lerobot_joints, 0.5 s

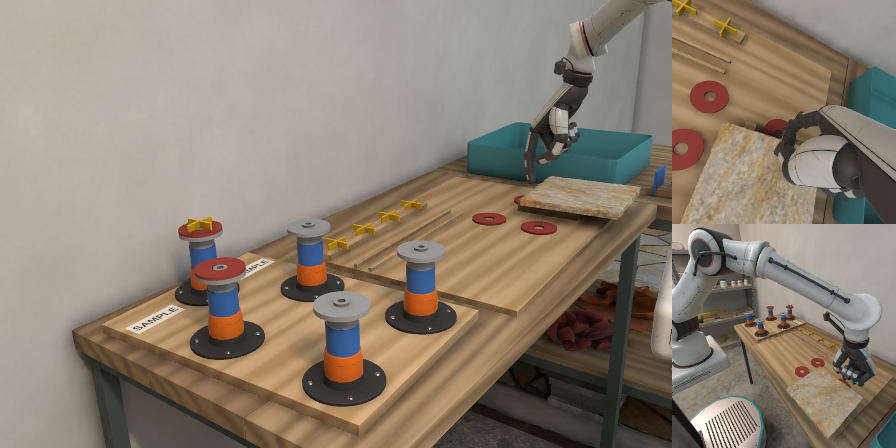R joints 57 44 72 -8 67 -58, 438 -528 928, -39 20 -90, 84 -32 -44, 0, tips 46 111 134, 41 156 172, 8 57 91, -14 54 84, -31 53 78. Torso joints 541. Base. Camera 151 1050 1355, 47 -81 -34, -87 -49 -4
{"j1.pos": 57.3, "j2.pos": 43.6, "j3.pos": 71.5, "j4.pos": -8.5, "j5.pos": 67.5, "j6.pos": -58.1, "grip.pos": 0, "thumb_x.pos": 45.9, "thumb_y.pos": 111.0, "thumb_z.pos": 134.4, "index_x.pos": 40.5, "index_y.pos": 155.7, "index_z.pos": 172.3, "middle_x.pos": 7.5, "middle_y.pos": 57.0, "middle_z.pos": 91.0, "ring_x.pos": -13.7, "ring_y.pos": 53.9, "ring_z.pos": 83.8, "little_x.pos": -31.2, "little_y.pos": 53.2, "little_z.pos": 77.6, "t1.pos": 541.1, "forward.pos": 0.0, "left.pos": 0.0, "turn_left.pos": 0.0}

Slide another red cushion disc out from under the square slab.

{"j1.pos": 57.5, "j2.pos": 45.0, "j3.pos": 73.8, "j4.pos": -6.0, "j5.pos": 63.0, "j6.pos": -57.9, "grip.pos": 0, "thumb_x.pos": 45.9, "thumb_y.pos": 111.1, "thumb_z.pos": 134.2, "index_x.pos": 40.5, "index_y.pos": 155.8, "index_z.pos": 172.2, "middle_x.pos": 7.5, "middle_y.pos": 57.1, "middle_z.pos": 90.9, "ring_x.pos": -13.7, "ring_y.pos": 54.0, "ring_z.pos": 83.7, "little_x.pos": -30.8, "little_y.pos": 53.0, "little_z.pos": 77.7, "t1.pos": 541.2, "forward.pos": 0.1, "left.pos": 0.0, "turn_left.pos": 0.0}
